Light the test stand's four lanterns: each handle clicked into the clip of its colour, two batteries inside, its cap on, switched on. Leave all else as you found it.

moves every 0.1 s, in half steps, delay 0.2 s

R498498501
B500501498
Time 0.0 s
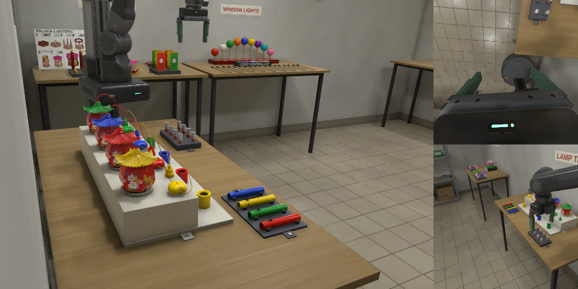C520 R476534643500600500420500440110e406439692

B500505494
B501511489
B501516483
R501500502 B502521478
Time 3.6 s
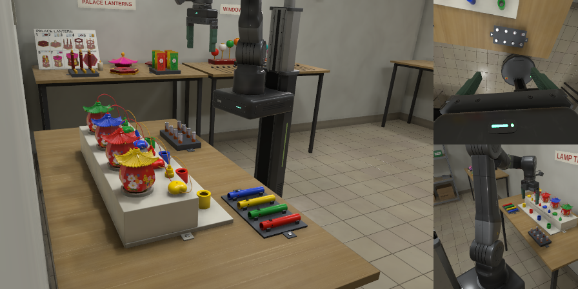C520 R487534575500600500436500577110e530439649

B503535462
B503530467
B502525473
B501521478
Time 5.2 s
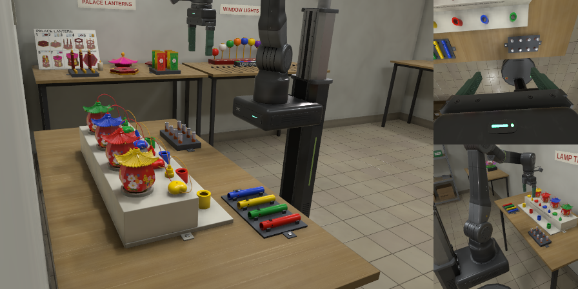C520 R490534543500600500452500588110e548439605

B508566500
B508565500
B507563500
B506559500
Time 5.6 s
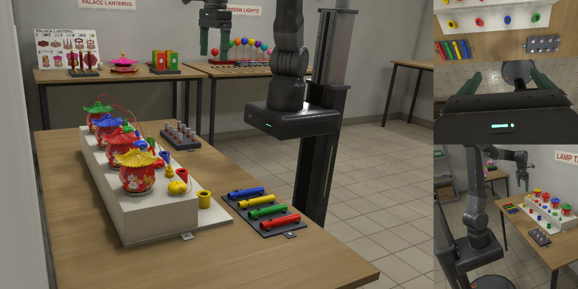C520 R501534516500600500452500588110e558439579

B506553500
B506546500
B505537500
B503527500
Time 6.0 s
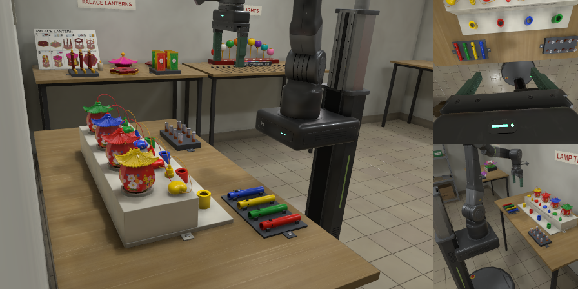C520 R510534494500600500452500588110e567439557

B501516500
hold
hold
hold
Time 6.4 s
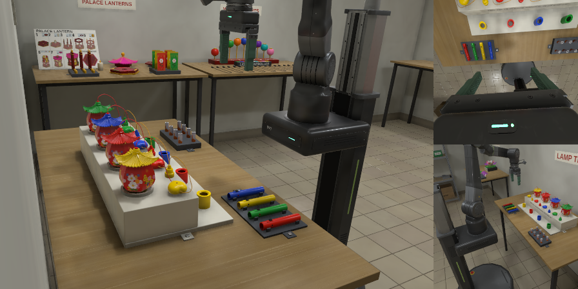C520 R513534487500600500452500588110e570439549

hold
hold
hold
hold
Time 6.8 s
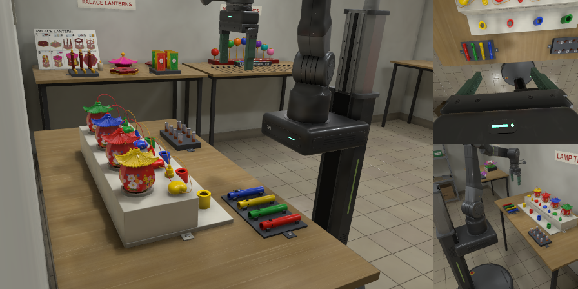C520 R512534487500600500452500588110e570440549

R501500502
R501506502e500508500
R501520502e500520500
R500532503e500534500
R500544503e499542498
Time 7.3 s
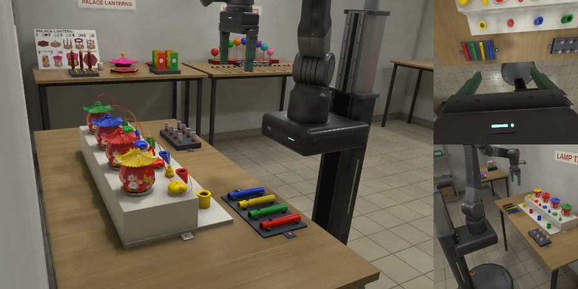C520 R513537487500600500452500588110e570441549

R501552502e498544497
R501548502e499542498
R501540502e500540500
R500538503e500540500
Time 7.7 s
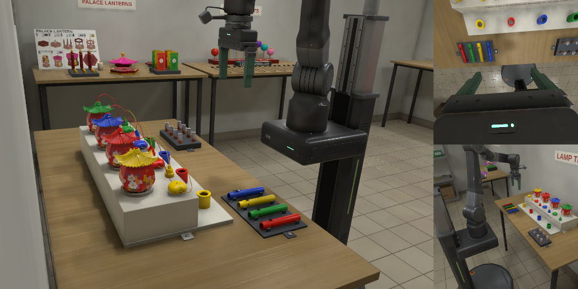C520 R513547487500600500452500588110e570451549

R501538502e500540500
R501538502e500540500
R501538502e500540500
R500538503e501540502
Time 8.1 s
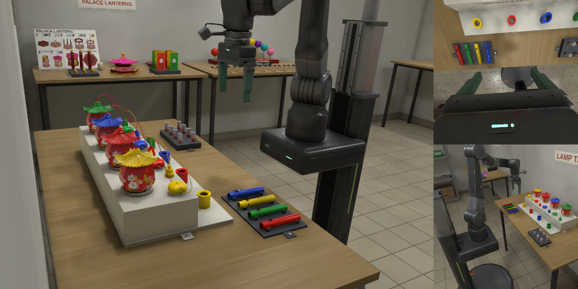C520 R513556487500600500452500588110e570459549

R500540503e500542500
R501540502e500542500
R501540502e500542500
R501534502e502540503
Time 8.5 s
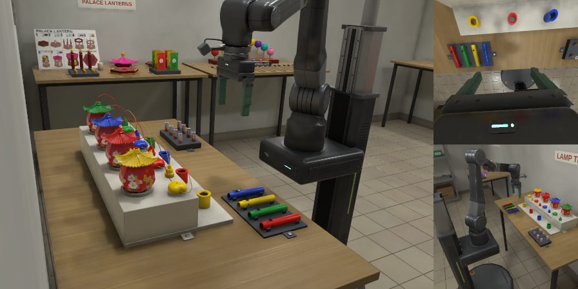C520 R512565487500600500452500588110e570468549

R501522502e504534505
Re502518503
hold
hold
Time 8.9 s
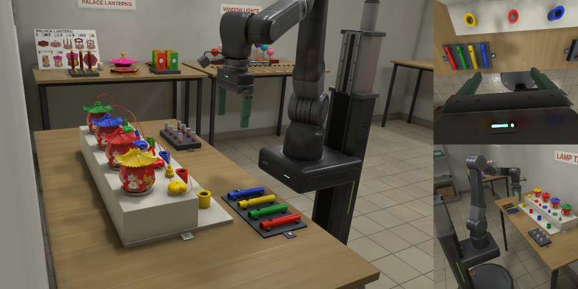C520 R513570487500600500452500588110e570475549

hold
hold
R506508488502500496460
R515518471505500491460
R529532445508500484460
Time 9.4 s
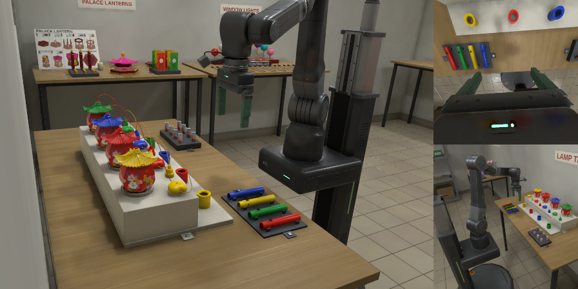C520 R513570487500600500452500588110e570475548

R538542425511500479500
R546548412515502473460
R548550405514502472460
R548552405514500472500
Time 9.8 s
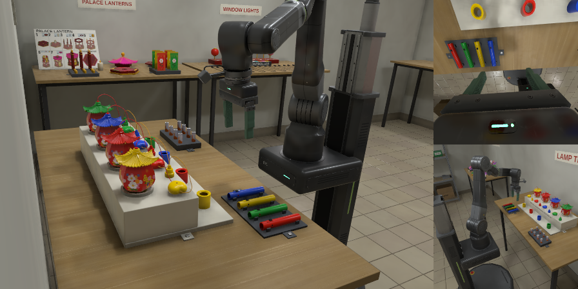C520 R519578473514599508453500588067e563482531

R548550408514500472500
R548550408514502472500
R546548409514502472500
R543548414513502475500
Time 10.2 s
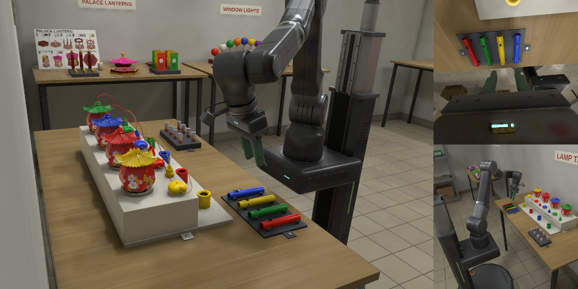C520 R528587455532593517453500588038e558493514

R537544426510500477500
R528538451506500485500
R515532473504502492500
R505520491
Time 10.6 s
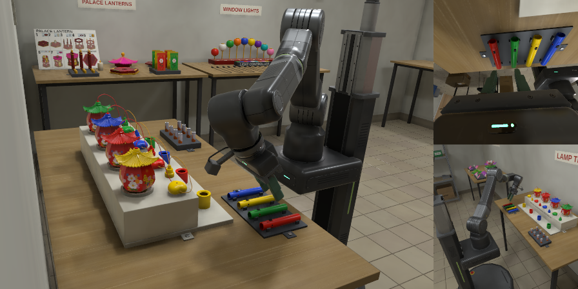C520 R537598435549583526453500588038e554513494

R500512500499500498500
hold
R500502503
hold
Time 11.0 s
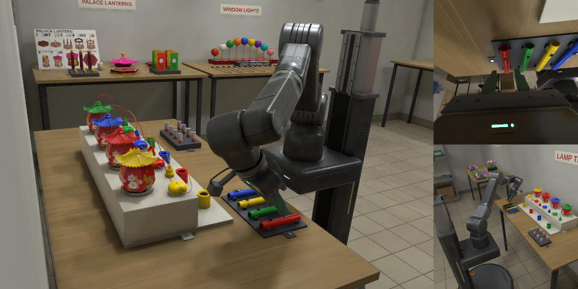C520 R539604432552581527454500589038e552519489

hold
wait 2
R501496504
hold
R501496504
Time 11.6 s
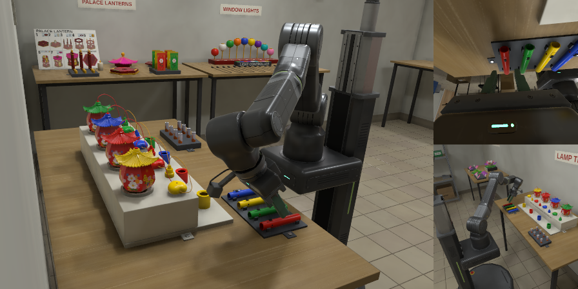C520 R539604432552581527454500589038e552519490

hold
hold
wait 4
R501516504
R501532504500502500500
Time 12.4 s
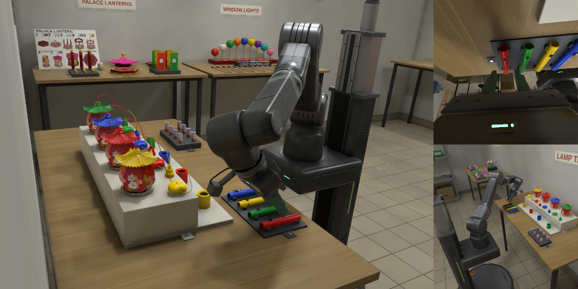C520 R539604432552581527454500589038e553518490

R502540503
R502534503500500500462
R502522503
R500508503
